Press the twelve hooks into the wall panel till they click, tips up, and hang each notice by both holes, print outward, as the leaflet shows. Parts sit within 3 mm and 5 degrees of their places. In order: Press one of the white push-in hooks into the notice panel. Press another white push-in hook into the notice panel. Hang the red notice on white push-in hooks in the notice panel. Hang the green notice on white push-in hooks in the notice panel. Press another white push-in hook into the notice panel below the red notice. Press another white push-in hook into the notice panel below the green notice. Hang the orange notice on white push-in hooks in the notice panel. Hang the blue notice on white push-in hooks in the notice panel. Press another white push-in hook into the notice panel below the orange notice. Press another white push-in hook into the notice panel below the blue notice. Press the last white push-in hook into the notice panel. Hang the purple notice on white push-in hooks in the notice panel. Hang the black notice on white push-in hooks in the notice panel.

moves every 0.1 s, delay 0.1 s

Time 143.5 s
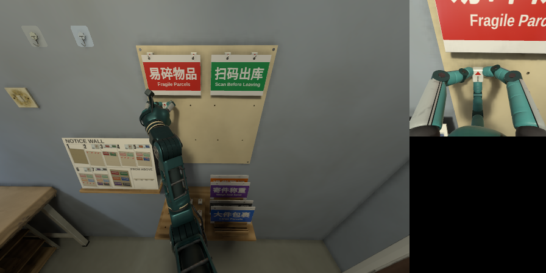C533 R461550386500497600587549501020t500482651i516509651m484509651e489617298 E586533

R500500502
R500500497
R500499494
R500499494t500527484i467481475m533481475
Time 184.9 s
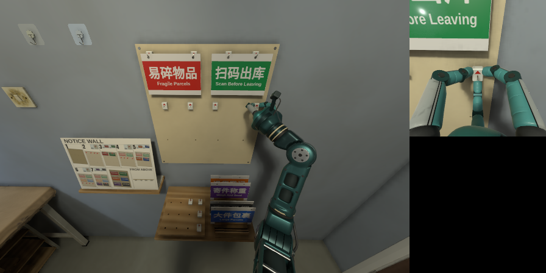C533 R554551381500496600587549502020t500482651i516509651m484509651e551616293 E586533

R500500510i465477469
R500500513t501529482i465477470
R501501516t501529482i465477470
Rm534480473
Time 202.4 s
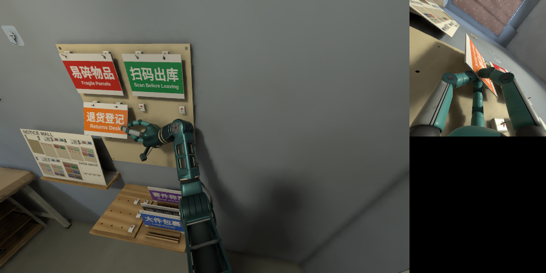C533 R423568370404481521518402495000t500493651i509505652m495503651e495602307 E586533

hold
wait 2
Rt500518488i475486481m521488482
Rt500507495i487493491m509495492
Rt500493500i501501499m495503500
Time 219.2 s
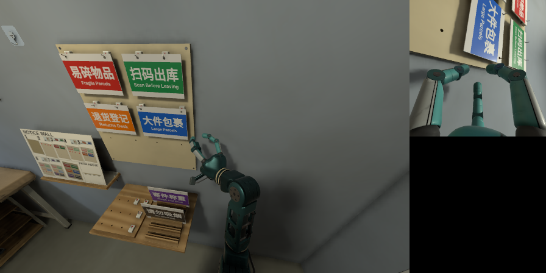C533 R496576359452463579526408472038t500473653i524514653m476514653e524640279 E586533

R502508498493503509500
R502509498493503509500
R501509499493503509500
R501508499493503508500
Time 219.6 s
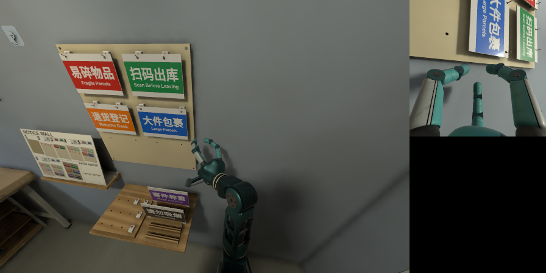C533 R498580358461466585538409481038t500473653i524514653m476514653e523642276 E586533

R501508498493503509500
R501509498493503509500
R501509498493503509500
R501509498493503509500
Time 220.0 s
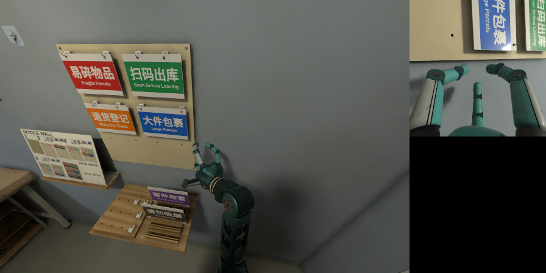C533 R498584358469471591549413489038t500473653i524514653m476514653e521644274 E586533

R501509498494503509500
R501508498494504509500
R502508498493504509500
R502509498493503509500
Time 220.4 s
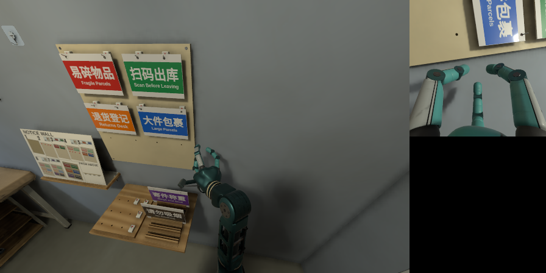C533 R499588357478476595560420494038t500473653i524514653m476514653e520645271 E586533

R501509498493503508500
R501508498494503508500
R501506498495502507500
R500504499496501505500
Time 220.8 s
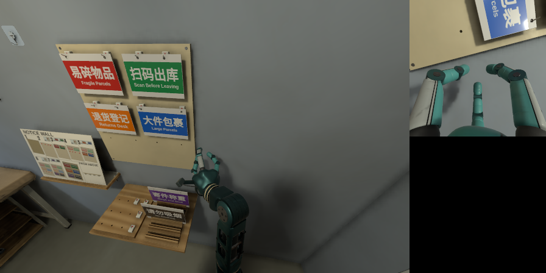C533 R500592356485484598569428499038t500473653i524514653m476514653e519646269 E586533

R500502500
hold
hold
hold
B498500499
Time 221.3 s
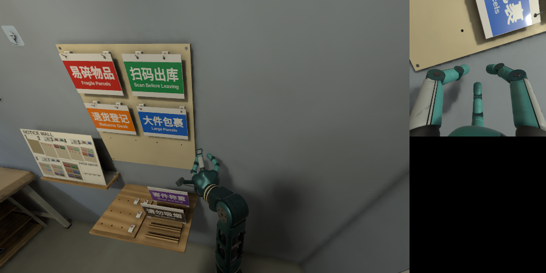C533 R500592356486486598572430500038t500473653i524514653m476514653e519646269 E586533

B491500498
B481500496
B471500493
B462500490
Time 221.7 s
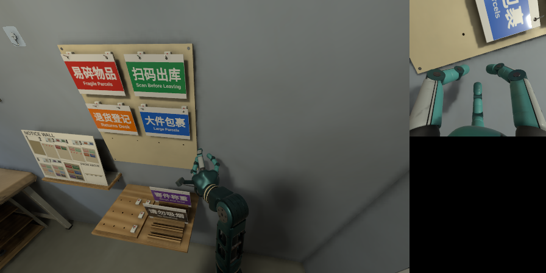C533 R500593356486486598572430500038t500473653i524514653m476514653e519646269 E586533

R497500499 B453501489
B446501487
B441501487
B437501487
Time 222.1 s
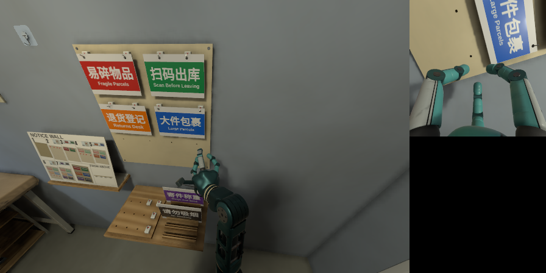C533 R500593356486486598572430500038t500473653i524514653m476514653e521647269 E586533

B434501486
B432501486
B432501485
B434501485
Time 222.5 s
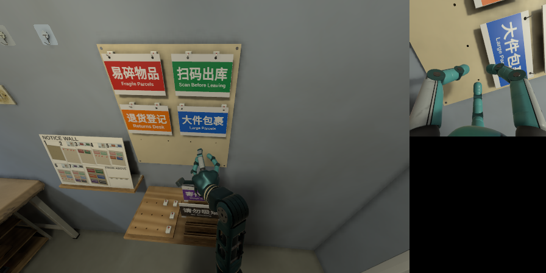C533 R500593356486486598571430500038t500473653i524514653m476514653e522647269 E586533

B438501486
B442501488
B448500489
B456500491
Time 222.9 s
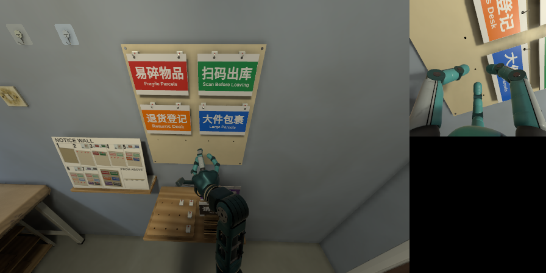C533 R500593356486486598571430500038t500473653i524514653m476514653e522647269 E586533

B464500491
B473500493
B483500496
B493500499
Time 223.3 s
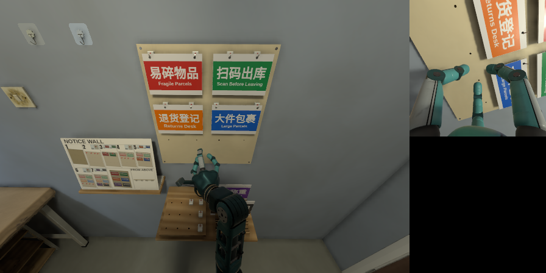C533 R500593356486486598571430500038t500473653i524514653m476514653e520647269 E586533

hold
hold
R500506501497502502500
R498512502493504504500
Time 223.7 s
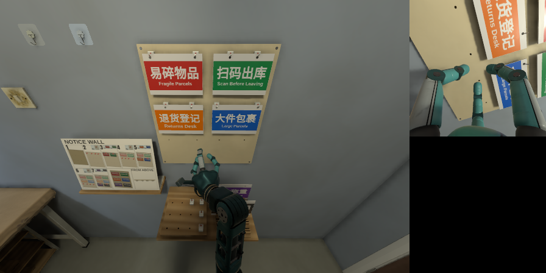C533 R500593356486486598572430500038t500473653i524514653m476514653e518647269 E586533

R497516503490505506500
R498519503489506508500
R499521503488507508500
R498521503488506508500
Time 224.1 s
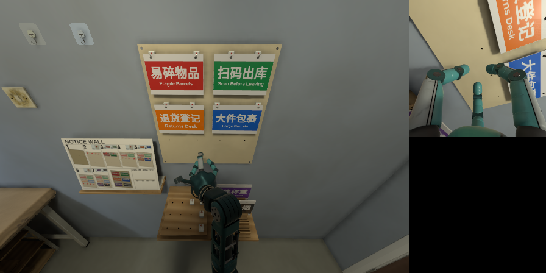C533 R500601358495501600579438504038t500473653i524514653m476514653e517647268 E586533

R497520503488506508500
R497521503487507508500
R498521503487507508500
R498521503488507508500
